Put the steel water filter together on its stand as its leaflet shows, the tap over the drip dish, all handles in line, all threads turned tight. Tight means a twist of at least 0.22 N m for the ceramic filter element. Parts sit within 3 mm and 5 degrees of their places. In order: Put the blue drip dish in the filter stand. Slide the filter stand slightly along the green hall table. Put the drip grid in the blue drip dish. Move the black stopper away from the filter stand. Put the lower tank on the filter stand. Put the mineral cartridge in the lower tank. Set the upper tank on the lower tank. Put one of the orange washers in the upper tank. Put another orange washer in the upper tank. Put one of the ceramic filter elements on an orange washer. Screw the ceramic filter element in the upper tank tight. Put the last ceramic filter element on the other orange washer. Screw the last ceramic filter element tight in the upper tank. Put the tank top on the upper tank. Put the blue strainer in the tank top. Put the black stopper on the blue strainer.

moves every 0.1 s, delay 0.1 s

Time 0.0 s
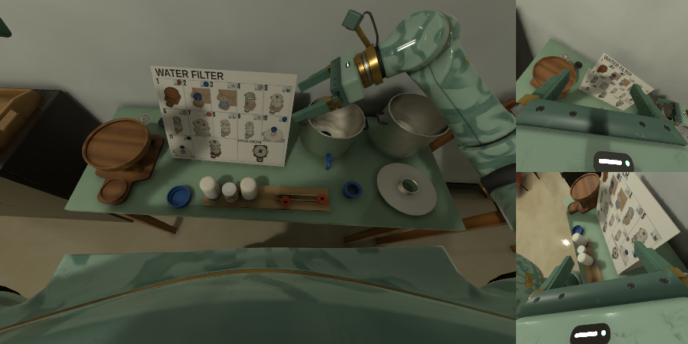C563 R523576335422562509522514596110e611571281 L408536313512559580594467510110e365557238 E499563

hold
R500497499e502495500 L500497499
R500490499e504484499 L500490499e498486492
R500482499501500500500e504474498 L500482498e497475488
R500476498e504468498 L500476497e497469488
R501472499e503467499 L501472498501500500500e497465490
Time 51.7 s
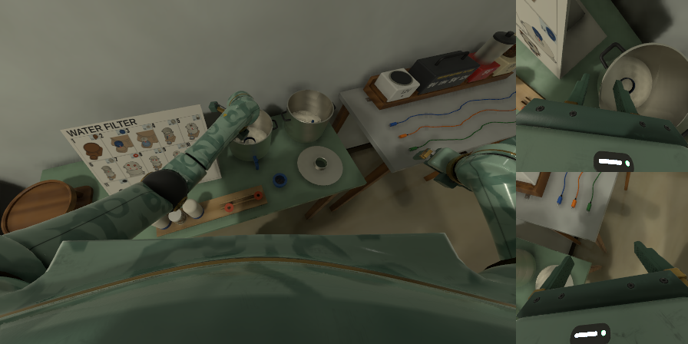C563 R628616312542580543572500431110e613589218 L474647358470593523562501578044e451592284 E499563

L500520500
L501513500
hold
L500501500
hold
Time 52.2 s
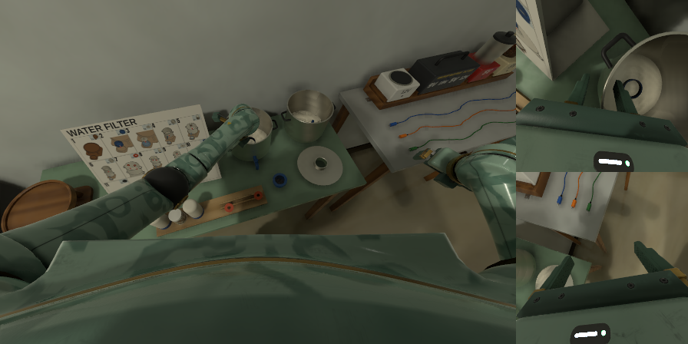C563 R628616312542580543572500431110e613589218 L474656358470593523562500578044e452591285 E499563

L499500499500500499460
L500499499500500499460
L500499500500500500467
hold
L500499500
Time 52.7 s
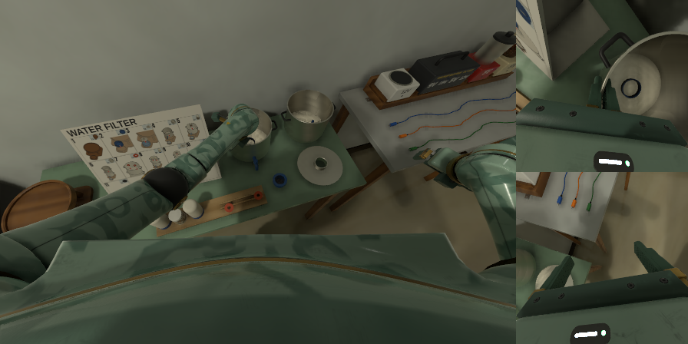C563 R628616312542580543572500431110e613589218 L474656358471593523562500578004e451591285 E499563

L500494500
L500487500
L501477501
L501472500
L500477500
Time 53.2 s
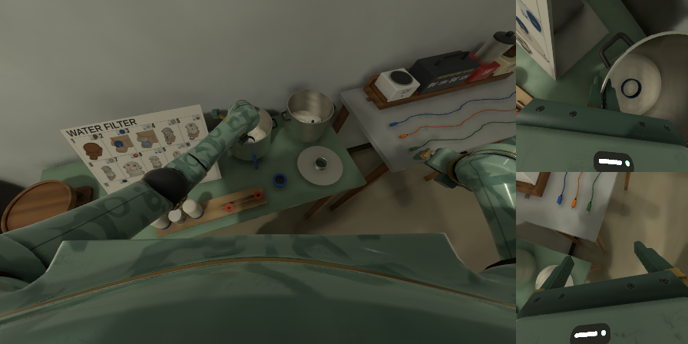C563 R628616312542580543572500431110e613589218 L474651357470593522563501578004e451591285 E499563

L500485500
L501492500
hold
hold
hold
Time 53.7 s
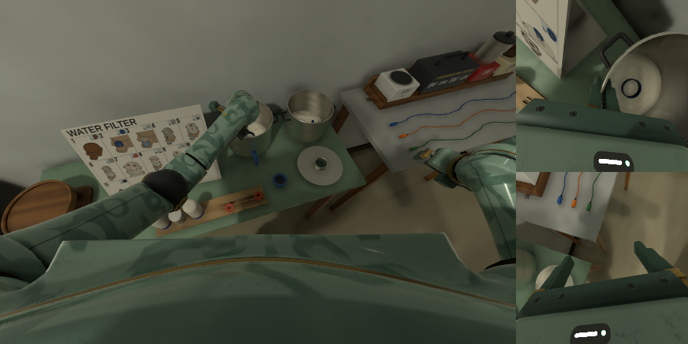C563 R628616312542580543572500431110e613589218 L474645357470593522562501578004e451592284 E499563

E508497
L500498500502500499500 E530490
E562478
E596466
L501498500501500498500 E621457
E634453
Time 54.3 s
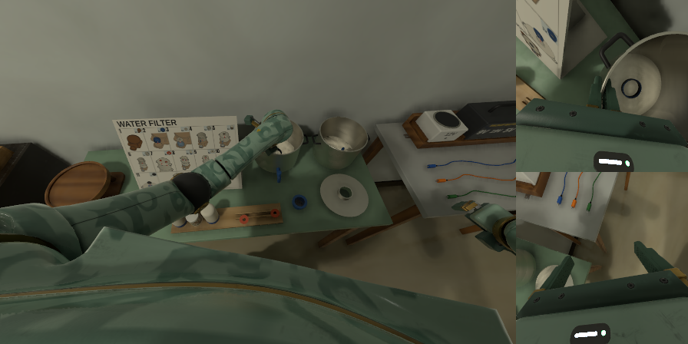C557 R644617273552580530551500414110e604591186 L508647358478593530581501558004e466594294 E515558

E631454
E613460
E582471
hold
hold
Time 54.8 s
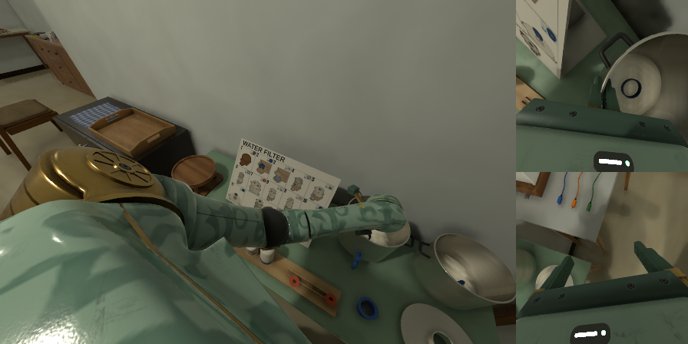C545 R641622180560580495492500400110e559595132 L579651328499593537600500501004e507598300 E549545

hold
hold
hold
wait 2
L496492495500504498500
L492486490500509498500
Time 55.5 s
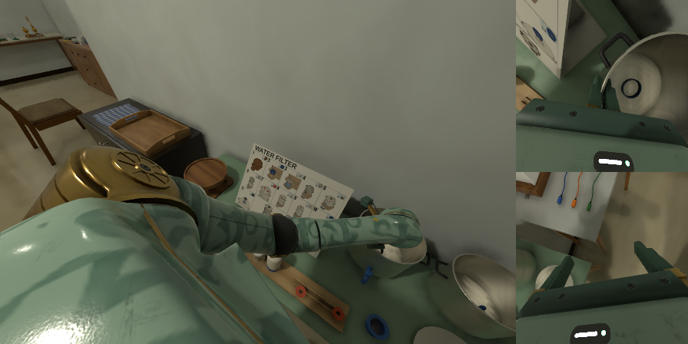C544 R639622174560580493488500401110e555595129 L583651324501593537600500497004e510598299 E552544

L488481485500515499500
L486479483500518499500
L486480483500520499500
L485483486501520500500
L485485489501521500500
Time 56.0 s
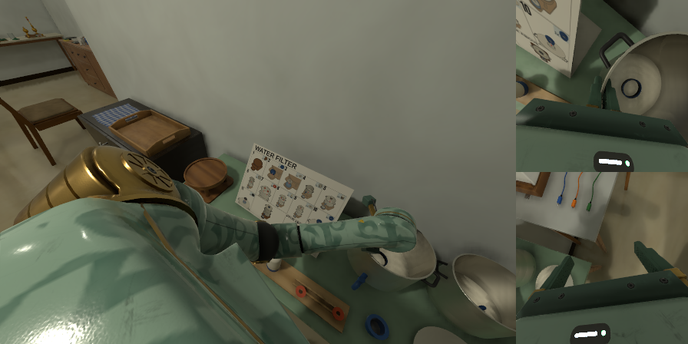C544 R639622174560580493488500401110e555595129 L578642317512593535595499469004e500605299 E552544

L484487492500521499500
L481488495500520499500
L476488498500520500500
L471487503500520500500
L465486509500520500500
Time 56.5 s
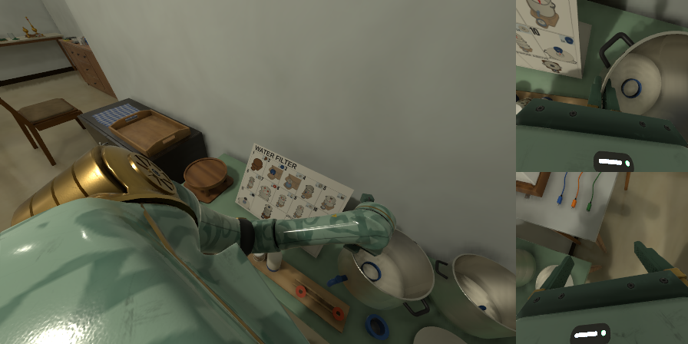C544 R639622174560580493488500401110e555595129 L568635313524593528576500435004e487609304 E552544

L456485518500518500500
L448484525500515500500
L445486532500510500500
L445490537500506500500e441480525
L445492540e441477519
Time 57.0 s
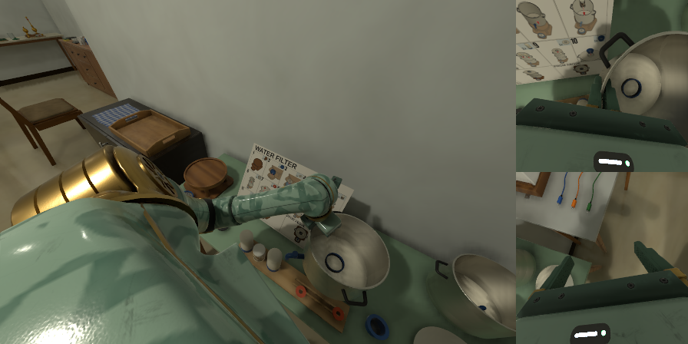C544 R639622174560580493488500401110e555595129 L544628324531593519552500415004e461606319 E552544

L445493540e441472514
L444493541501497501500e442468509
L444494541501496501500e445466503
L444494540500494501500e450469496
L444494540500493500500e457473489
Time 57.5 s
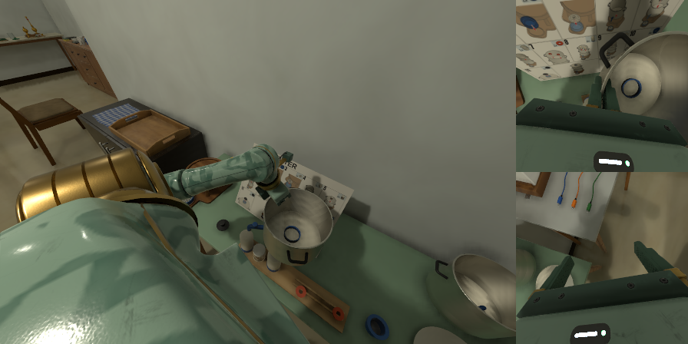C544 R639622174560580493488500401110e555595129 L515625345531593520552501415004e429591325 E552544

L444493540500491500500e465481483
L443493540500490501500e473488481
L443493540500489501500e481493482
L443493540500487501500e485496484
L442492540499486500500e490497488
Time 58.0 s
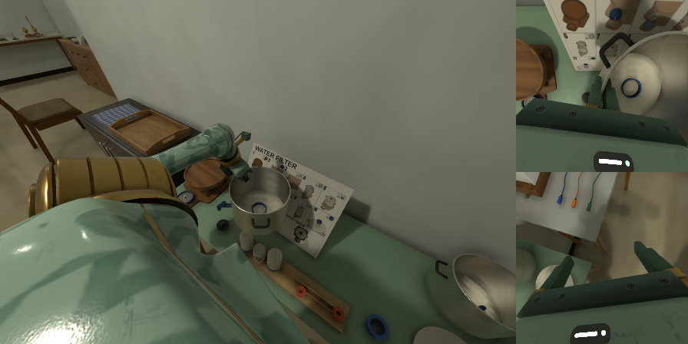C544 R639622174560580493488500401110e555595129 L485622366526594524565501424004e411583315 E552544

L442491540499485500500e492495493
L442490539500483500500e495494498
L441490538499482500500e497495501
L440491536499482500500
L440494535499480500500
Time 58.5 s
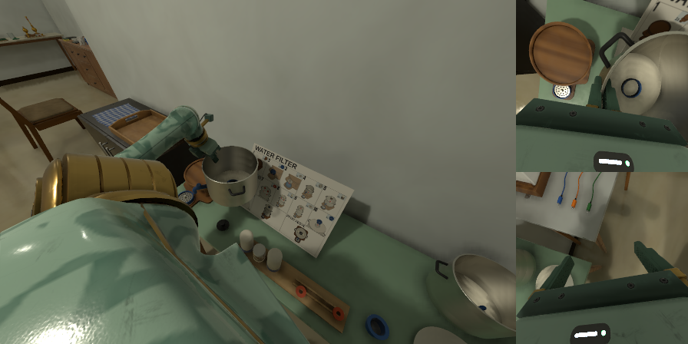C544 R639622174560580493488500401110e555595129 L455618387518594529583501444004e407581312 E552544

L445503534499480500500
L452512532499480500500
L457521527499479500500
L461526522499479499500
L465527517499483499500
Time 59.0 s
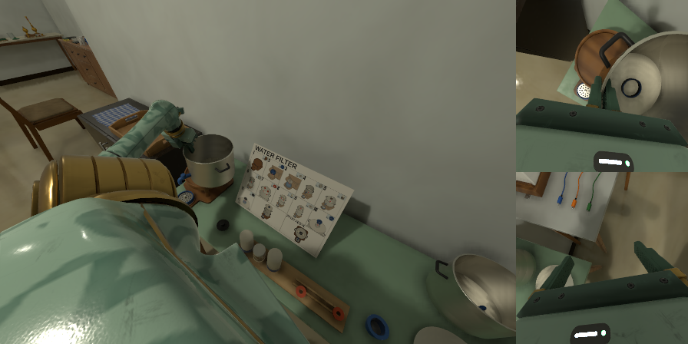C544 R639622174560580493488500401110e555595129 L427623404505595532598503478004e408579316 E552544

L469524513499486499500
L477516509500491499500
L486509505500495499500
L493503502
hold
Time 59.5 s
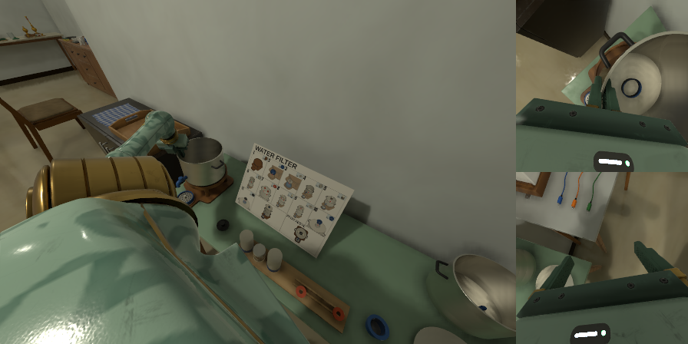C544 R639622174560580493488500401110e555595129 L413635410497595532600503500004e412579321 E552544

hold
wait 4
L502497499
hold
L501498499500500498500
hold
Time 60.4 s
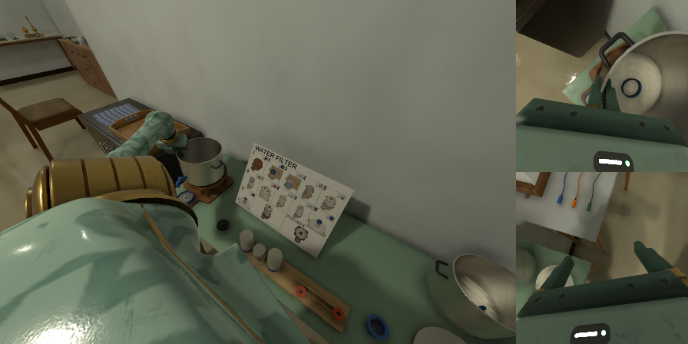C544 R639622174560580493488500401110e555595129 L413635410496595532600504500004e412579321 E552544

hold
hold
L500498501
L499500503
L499501504
L498501503499500499500
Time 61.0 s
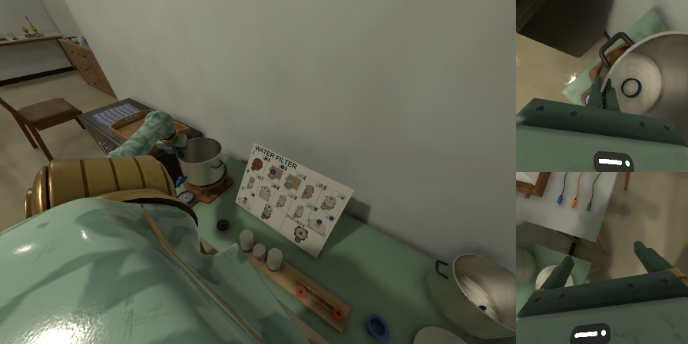C544 R639622174560580493488500401110e555595129 L413636411497595531600503500004e413579322 E552544

L498500503
L499500503
L500501503
L500502502
L500502501
